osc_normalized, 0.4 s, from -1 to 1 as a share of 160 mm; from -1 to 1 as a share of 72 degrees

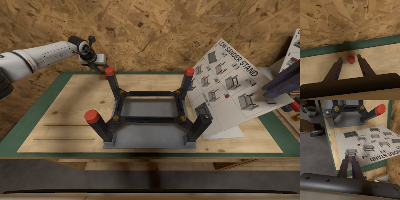R 365 -339 286, 23 -8 -97, 93 -26 24, 13. L 747 296 78, 51 0 -86, -1 -100 0, 56. Base. Head 0 50. Camera 147 0 504, 64 0 -77, 0 -100 0

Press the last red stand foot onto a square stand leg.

[0.000, 0.000, 0.000, 0.000, 0.000, 0.000, 0.79, 0.036, -0.002, -0.020, 0.001, -0.002, 0.004, 0.12, 0.000, 0.000, 0.000, 0.000, 0.000]
